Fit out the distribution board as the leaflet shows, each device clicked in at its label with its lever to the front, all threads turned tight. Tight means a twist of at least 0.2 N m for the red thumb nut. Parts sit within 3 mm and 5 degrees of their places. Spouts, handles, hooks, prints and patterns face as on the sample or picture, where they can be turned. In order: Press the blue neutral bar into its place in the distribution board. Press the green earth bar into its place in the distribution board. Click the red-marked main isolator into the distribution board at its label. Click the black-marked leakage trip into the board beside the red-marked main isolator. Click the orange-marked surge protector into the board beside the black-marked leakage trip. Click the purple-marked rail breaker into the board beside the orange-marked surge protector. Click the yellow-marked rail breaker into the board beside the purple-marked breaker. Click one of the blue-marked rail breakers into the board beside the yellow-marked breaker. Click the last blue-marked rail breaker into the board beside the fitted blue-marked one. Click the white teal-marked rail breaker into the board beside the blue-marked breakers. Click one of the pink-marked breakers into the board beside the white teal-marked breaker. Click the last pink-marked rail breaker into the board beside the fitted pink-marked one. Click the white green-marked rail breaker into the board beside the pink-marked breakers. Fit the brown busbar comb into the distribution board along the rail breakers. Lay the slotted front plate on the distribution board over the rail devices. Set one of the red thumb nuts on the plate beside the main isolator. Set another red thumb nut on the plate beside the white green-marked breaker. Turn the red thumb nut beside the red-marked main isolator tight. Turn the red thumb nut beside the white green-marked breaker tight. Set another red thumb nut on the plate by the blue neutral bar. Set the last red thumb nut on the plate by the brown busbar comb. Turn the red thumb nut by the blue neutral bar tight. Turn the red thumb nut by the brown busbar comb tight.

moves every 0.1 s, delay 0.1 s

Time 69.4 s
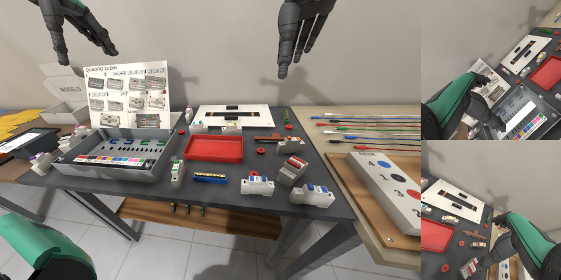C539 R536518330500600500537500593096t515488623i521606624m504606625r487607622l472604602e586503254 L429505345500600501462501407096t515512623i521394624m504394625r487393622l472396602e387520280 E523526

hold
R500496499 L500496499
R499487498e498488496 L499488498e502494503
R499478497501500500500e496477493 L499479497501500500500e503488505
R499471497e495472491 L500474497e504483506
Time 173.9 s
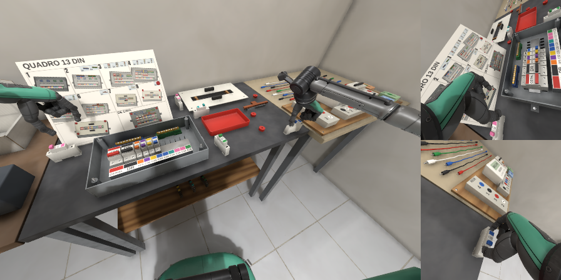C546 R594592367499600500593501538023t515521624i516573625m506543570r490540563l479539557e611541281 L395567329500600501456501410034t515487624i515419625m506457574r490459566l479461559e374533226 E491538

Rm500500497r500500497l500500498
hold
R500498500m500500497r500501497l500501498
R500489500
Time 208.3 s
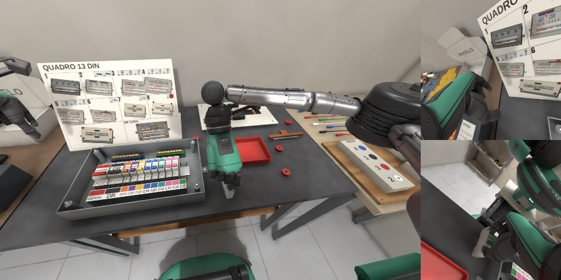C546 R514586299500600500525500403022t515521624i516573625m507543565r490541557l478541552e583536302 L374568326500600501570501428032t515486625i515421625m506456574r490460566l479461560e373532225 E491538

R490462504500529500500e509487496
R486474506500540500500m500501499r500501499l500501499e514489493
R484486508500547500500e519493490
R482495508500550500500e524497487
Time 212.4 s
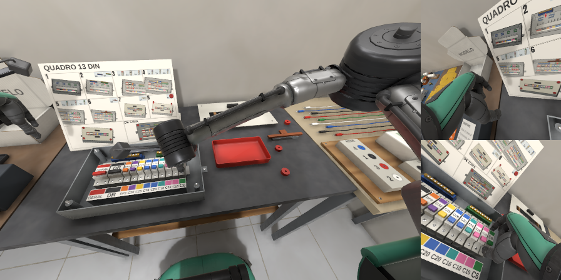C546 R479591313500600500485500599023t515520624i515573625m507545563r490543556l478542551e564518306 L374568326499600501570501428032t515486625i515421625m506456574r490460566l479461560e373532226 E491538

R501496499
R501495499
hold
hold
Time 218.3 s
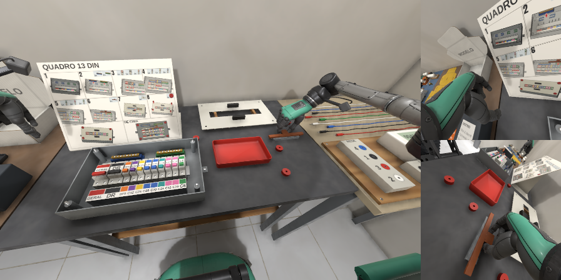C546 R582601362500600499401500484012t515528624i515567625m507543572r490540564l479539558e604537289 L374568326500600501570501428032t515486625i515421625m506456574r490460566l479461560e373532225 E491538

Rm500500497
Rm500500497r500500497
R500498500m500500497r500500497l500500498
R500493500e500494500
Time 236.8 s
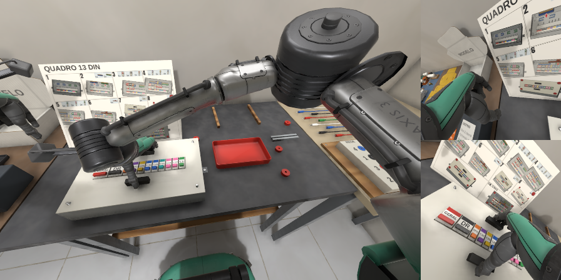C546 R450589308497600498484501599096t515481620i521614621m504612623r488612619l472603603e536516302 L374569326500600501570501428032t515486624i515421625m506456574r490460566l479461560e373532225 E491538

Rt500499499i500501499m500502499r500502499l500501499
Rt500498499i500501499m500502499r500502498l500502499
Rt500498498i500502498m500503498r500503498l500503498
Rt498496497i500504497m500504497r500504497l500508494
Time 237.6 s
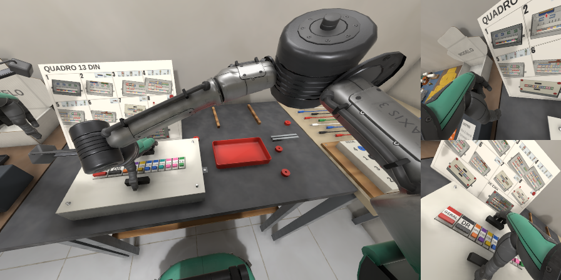C546 R450589308498600498484501599096t515477617i521617617m504617619r488618615l472612597e536516302 L374569326500600501570501428032t515486625i515421625m506456574r490460566l479461560e373532225 E491538

R501499500
hold
R500498500
R500492500
R500482500
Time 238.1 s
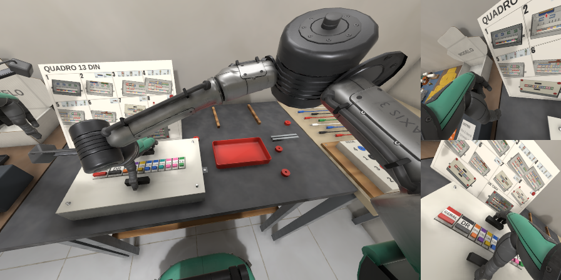C546 R450589308498600498484501599096t515477617i521617617m504617619r488618615l472612597e536516302 L374569326500600501570501428032t515486625i515421625m506456574r490460566l479461560e373532225 E491538

R500475500
R500473500
R500479500
hold
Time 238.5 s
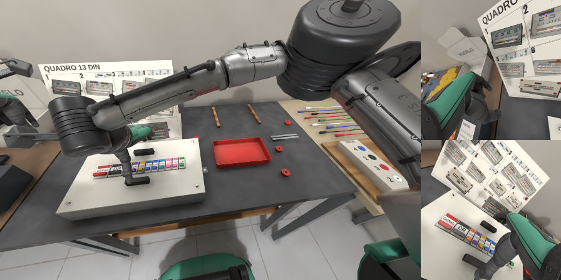C546 R450579308497600498484501599096t515477617i521617617m504617619r488618615l472612596e538512302 L374569326500600501570501428032t515486625i515421625m506456574r490460566l479461560e373532225 E491538

R500498500
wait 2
Ri500499501
Rt500503502i500497503m501498501r500491503l500500499
Rt501506504i501493505m501495503r500458502l501480510
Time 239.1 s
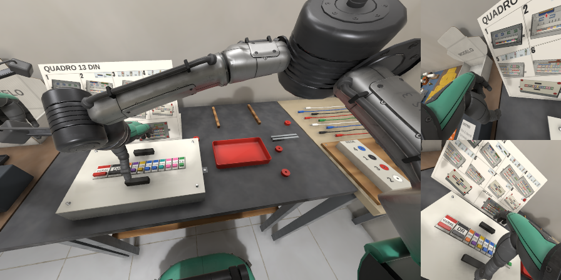C546 R450577308498600498484501599096t515477617i521617617m504617619r488618615l472613596e538511302 L374569326500600501570501428032t515486625i515421625m506456574r490460566l479461560e373532225 E491538

Rt501509506i502490506m502491506r501429477l505446505
Rt500509504m502491505r502437456l507430477
Rt499506503r501465452l505450456
Rl502479461
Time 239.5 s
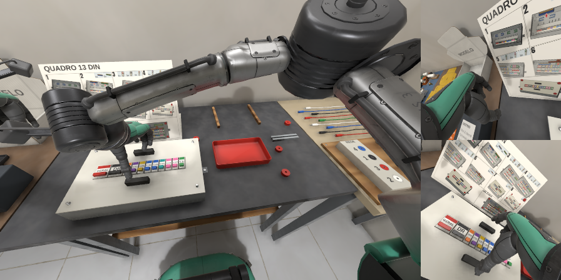C546 R450577308498600498484501599096t516484622i523608623m506610624r489549596l476559601e538511302 L374569326500600501570501428032t515486625i515421625m506456574r490460566l479461560e373532225 E491538

Rr501498492
Rr501500498l501500496
R506500502t500510501i500494501m500494500r501500497l501501496
R515500507t500516501i500489501m500488500
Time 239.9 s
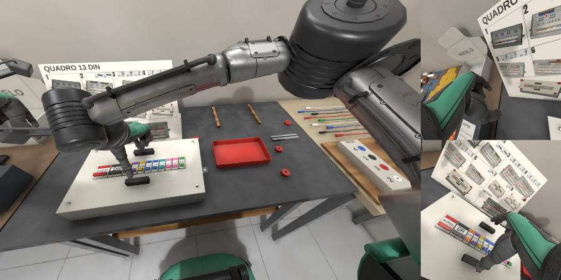C546 R450577308498600498484501599096t515488623i523606624m506607625r490540569l479538563e539511302 L374569326500600501570501428032t515486625i515421625m506456574r490460566l479461560e374532225 E491538

R528500514t500515501i500488501m500487500r500500498e527497504
R541500522t500513500i500488500m500487500e542495504
R551500527t500513500i500488500m500487500e553499503
R554499529t500514500i500489500m500488500e556500499
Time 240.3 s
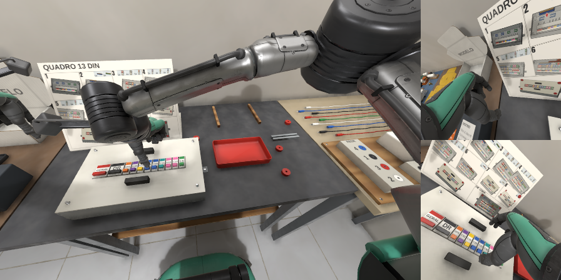C546 R461577314498600498484501599073t515504624i523593625m506593625r490540566l479539560e550510303 L374569326500600501570501428032t515486625i515421625m506456574r490460566l479461560e374532225 E491538

R555501528t500507500i500488500m500488500e557503495
R555501528t500504500i500490500m500490500e555503490
R555501529500501499500t500502500i500495500m500495500
R555501529t500502500i500497500m500497500
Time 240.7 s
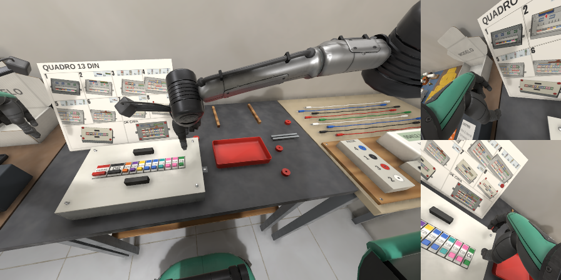C546 R484577326497600499484501599047t515516624i523578625m506578625r490540566l479539560e574510301 L374568326500600501570501428032t515486625i515421625m506456574r490460566l479461560e373532225 E491538

R555500529500500499500t500499500i500499500m500500501
R556501529t501506499i500495499m500496499r500500499l500500499e544508477
R555501528t500501500i500499500m500499500r500501500l500499500
R555500528t501508499i500496499m500496499r500500499l500500499
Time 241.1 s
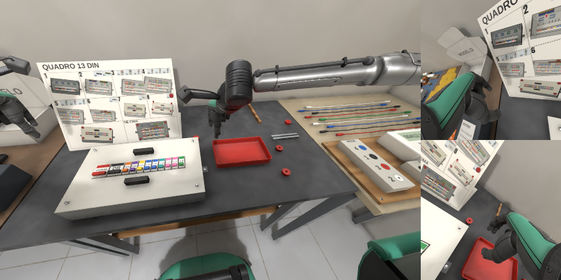C546 R511578341498600499484501599039t515519624i523573625m506574625r490540566l479539559e600516290 L374568326500600501570501428032t515486625i515421625m506456574r490460566l479461560e373532225 E491538

R555501529t500499501i500502501m500501501r500500501l500500501
R555501529
R555501529500500499500e520509479
R555500529t500499500m500501500e516506482
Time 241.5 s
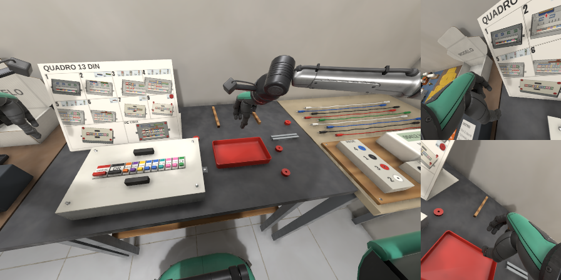C546 R532578352498600498484501599039t515520624i523574626m506574625r490540566l479539560e609521282 L374569326500600501570501428032t515486625i515421625m506456574r490460566l479461560e373532225 E491538

R555500529e513507485
R555500529501501499500e510507488
R555501528e507506492
R555501528e504505495
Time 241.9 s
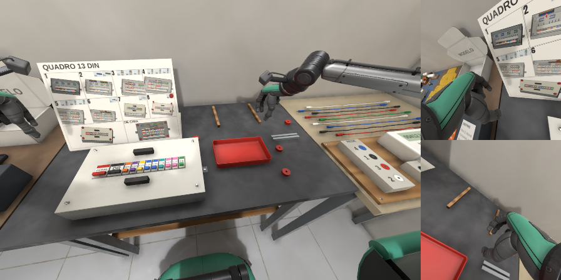C546 R556578364499600499484501599040t515519625i523575626m506574625r490540566l479539560e615523275 L374568326500600501570501428032t515486625i515421625m506456574r490460566l479461560e373532225 E491538

R555500529e501503499
R555501529
R553500528
R552500527
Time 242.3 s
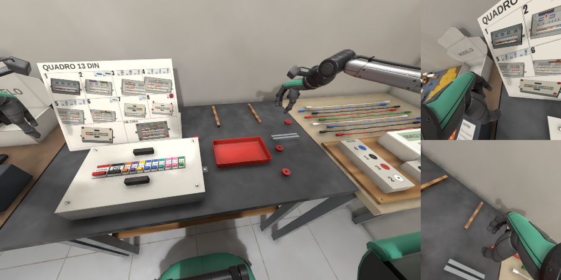C546 R582579378499600499485501599040t515519625i523575626m506574625r490540566l479539560e615526276 L374568326500600501570501428032t515486625i515421625m506456574r490460566l479461560e373532225 E491538

R544500523501500498500
R532500516
R518499510
hold
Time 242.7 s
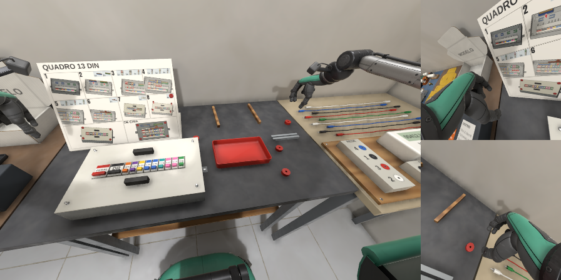C546 R598579387500600499485501599040t515519625i523575626m506574625r490540566l479539560e612527280 L374568326500600501570501428032t515486625i515421625m506456574r490460566l479461560e373532225 E491538

hold
R500500499500500500500
hold
hold
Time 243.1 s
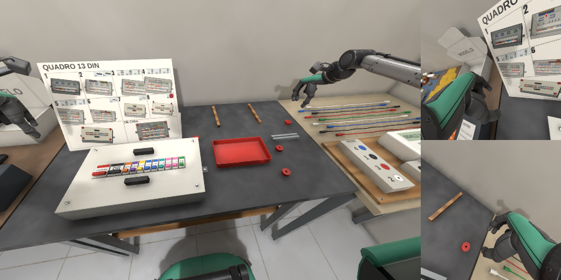C546 R599579388500600499485501599040t515519625i523575626m506574625r490540566l479539560e612527281 L374568326500600501570501428032t515486624i515421625m506456574r490460566l479461560e373532225 E491538

hold
B498501500
B493506500
B485513500
B477520500
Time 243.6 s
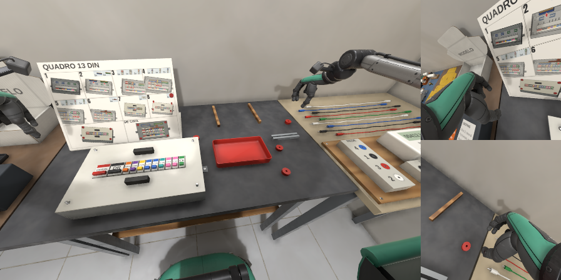C547 R599580387500600499485501599040t515519625i523575626m506574625r490540566l479539560e610527278 L374568326499600500570501428032t515486625i515421625m506456574r490460566l479461560e372532223 E491538

B470525500
B465530500
L499499498500500500500 B461533500
B459534500
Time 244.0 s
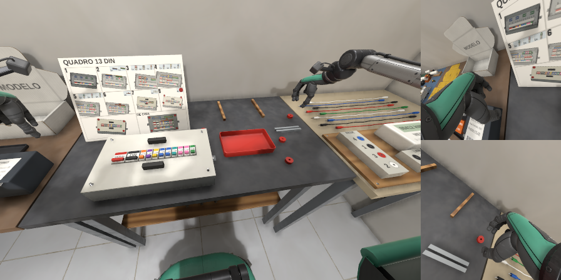C546 R599579388500600499485501599040t515519625i523575626m506574625r490540566l479539560e610527278 L374568326499600501570501428032t515486625i515421625m506456574r490460566l479461560e372532222 E491538

B459534500
B461533500
B464530500
B469527500
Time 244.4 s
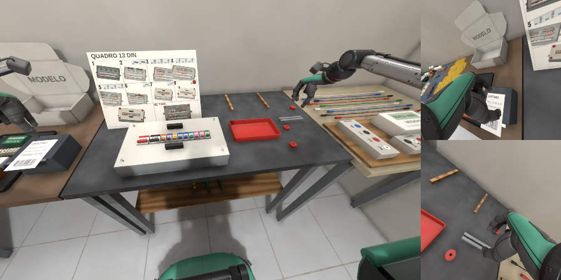C546 R600579388500600499485501599040t515519625i523575626m506574625r490540566l479539560e612527281 L374568326499600501570501428032t515486625i515421625m506456574r490460566l479461560e374532225 E491538

B474522500
B481516500
B489509500
hold
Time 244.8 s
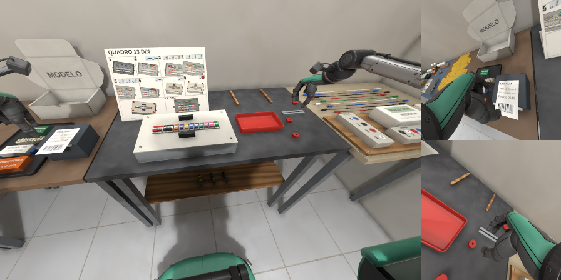C546 R600578388501600499485501599040t515519625i523575626m506574625r490540566l479539560e613527281 L374568326500600501570501428032t515486624i515421625m506456574r490460566l479461560e374532226 E491538

hold
hold
hold
hold
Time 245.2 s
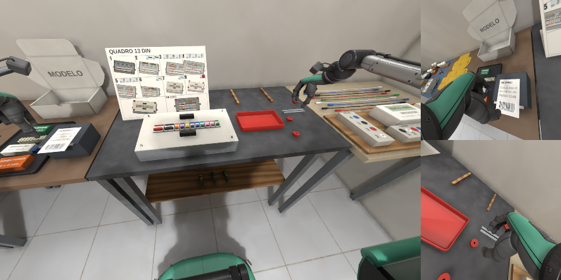C547 R600579388500600499485501599040t515519625i523575626m506574625r490540566l479539560e612527280 L374568326499600500570501428032t515486625i515421625m506456574r490460566l479461560e373532224 E491538

hold
hold
hold
hold
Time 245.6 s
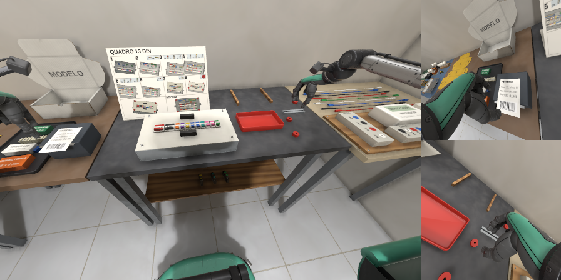C546 R600579388500600499485501599040t515519625i523575626m506574625r490540566l479539560e612527281 L374568326499600501570501428032t515486624i515421625m506456574r490460566l479461560e374532225 E491538

hold
R499509499
R499520500
R500530500
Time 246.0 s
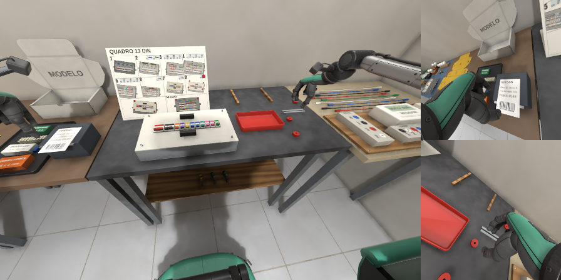C546 R599580388500600499485501599040t515519625i523575626m506574625r490540566l479539560e612527281 L374568326499600500570501428032t515486624i515421625m506456574r490460566l479461560e374532225 E491538

R499533501
R499533501501499501500
R499530500
R500525500500500500500
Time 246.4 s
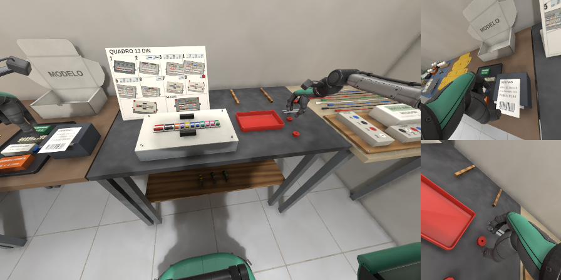C546 R599594388500600499484501599040t515519625i523575626m506574625r490540566l479539560e611532282 L374568326499600500570501428032t515486624i515421625m506456574r490460566l479461560e373532225 E491538

R500519500t500503500i500495500m500497500
R500510500t500509500i500490500m500491500
Rt500512500i500486500m500488500
Rt500512500i500493500m500488500
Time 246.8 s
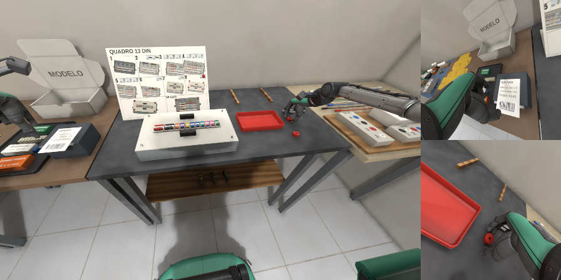C546 R599603388500600499484501599034t515522625i523570626m506571626r490540566l479539560e610535283 L374568326499600500570501428032t515486625i515421625m506456574r490460566l479461560e373532225 E491538

Rt500504500i500493499m500494500
R500500499t501504499m500499499l500500499
Rt501511496i499492497m500496497r500500498l500500498
R500500500t502519494i499490497m500493496r500500497l501500497
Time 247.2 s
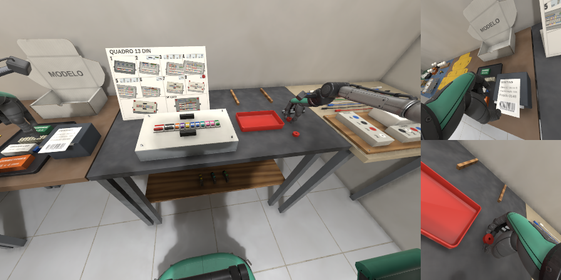C546 R599602388500600499484501599021t515527625i524563626m506563626r490540566l479539560e610535283 L374568326499600500570501428032t515486625i515421625m506456574r490460566l479461560e373532225 E491538

Rt502520493m499492496
Rt503520494i498489497m499492497r500500497l501501497
Rr500500497
Rm500491497l500500498
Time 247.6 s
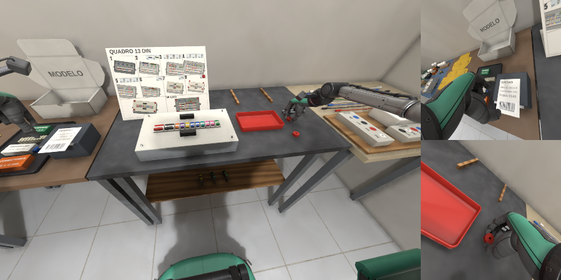C546 R599603388500600499484501599018t515530624i525563626m506563625r490540563l479539557e610535283 L374568326499600500570501428032t515486625i515421625m506456574r490460566l479461560e373532225 E491538

Ri498488496r500500497l500500498
R500498500
R500492500r500500497l500501498
R500484500e501491499
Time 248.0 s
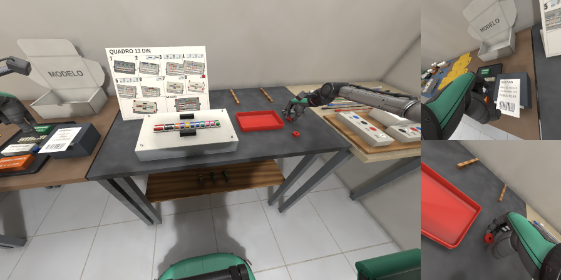C546 R599602388500600499484501599019t515529624i524562626m506563625r491540560l479540554e610535283 L374568326499600500570501428032t515486625i515421625m506456574r490460566l479461560e373532225 E491538

R500469500r500501498l500501498
R498458498
R491456490
R482462481500499500500r499501499l500501499
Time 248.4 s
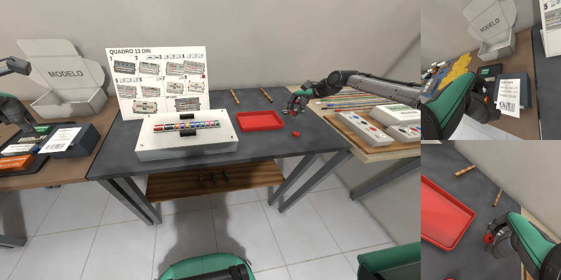C546 R598591388500600499484501599018t515529624i524562626m506563625r491541558l478541552e612530281 L374568326499600500570501428032t515486625i515421625m506456574r490460566l479461560e373532225 E491538

R469476470500497500500
R459490462500497500500
R452498461499497501500r500502499
R448500464499496501500e508498488
